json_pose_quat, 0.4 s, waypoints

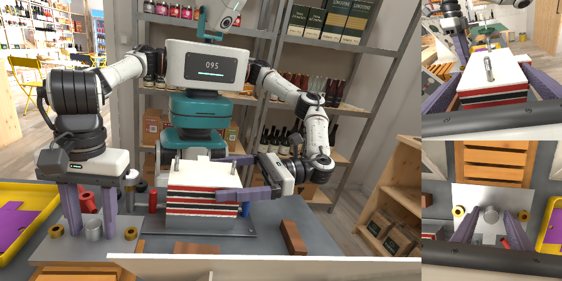R 616 -328 927, 0 0 -100, -26 -97 0, 52. L 544 -66 980, -18 -97 -18, -98 18 0, 128. Base. Camera 955 -231 1265, -87 29 -39, 26 96 12
{"right": {"position": [0.616, -0.328, 0.927], "rotation": [0.001, -0.992, 0.129, 0.000], "gripper": 0.052}, "left": {"position": [0.544, -0.066, 0.980], "rotation": [0.495, 0.490, -0.589, 0.409], "gripper": 0.128}, "base": [0.000, 0.000, 0.000]}

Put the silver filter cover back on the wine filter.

{"right": {"position": [0.616, -0.328, 0.928], "gripper": 0.012}, "left": {"position": [0.544, -0.065, 0.980], "rotation": [0.493, 0.489, -0.590, 0.412]}, "base": [0.000, 0.000, 0.001]}
